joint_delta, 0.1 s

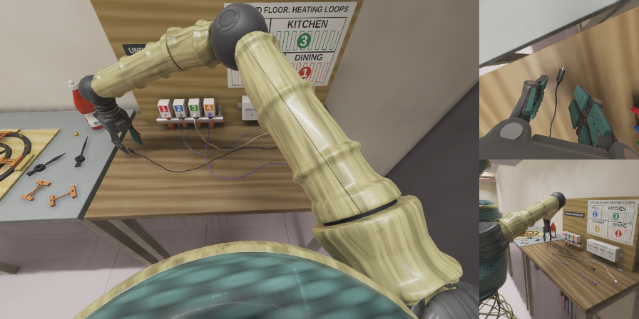R joints 111 -9 59 72 -58 -67 27, 751 291 56, 0 0 -100, 66 -75 1, 50. Torso joints 600. Base. Head -12 49. Camera 126 -17 595, 64 -14 -76, -22 -98 0

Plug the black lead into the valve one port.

R499500499500500501501500 B500500500 E501500
